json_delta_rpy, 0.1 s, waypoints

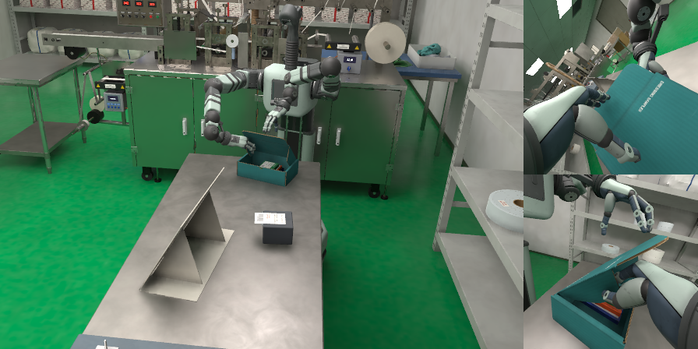R 463 -58 929, -66 15 -74, -6 97 25, 8, tips 10 38 102, 18 46 106, 2 71 106, -15 71 106. L 436 47 1024, 30 -4 -95, -94 17 -30, 81, tips 13 16 100, 18 -91 103, 3 -95 102, -11 -95 100. Base. Camera 2385 793 1814, -83 -33 -44, -39 92 3

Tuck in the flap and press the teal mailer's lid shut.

{"right": {"position": {"x": -0.4, "y": -0.6, "z": -1.0}, "rotation": {"roll": -0.1, "pitch": -0.1, "yaw": 0.2}, "grip": 0.00, "thumb": {"thumb_x": 3.6, "thumb_y": 20.3, "thumb_z": -11.1}, "index": {"index_x": -2.6, "index_y": -24.0, "index_z": -12.1}, "middle": {"middle_x": 0.0, "middle_y": 0.1, "middle_z": 0.0}, "ring": {"ring_x": 0.0, "ring_y": 0.2, "ring_z": 0.0}}, "left": {"position": {"x": -1.6, "y": -0.7, "z": -1.4}, "rotation": {"roll": 0.0, "pitch": 0.1, "yaw": 0.8}, "thumb": {"thumb_x": 0.1, "thumb_y": 0.0, "thumb_z": 0.0}, "index": {"index_x": 0.1, "index_y": -3.4, "index_z": -2.3}, "middle": {"middle_x": 0.1, "middle_y": 1.0, "middle_z": 0.2}, "ring": {"ring_x": 0.0, "ring_y": -0.2, "ring_z": -0.1}}, "base": {"forward": 0.1, "left": -0.5, "turn_left": 0.0}}
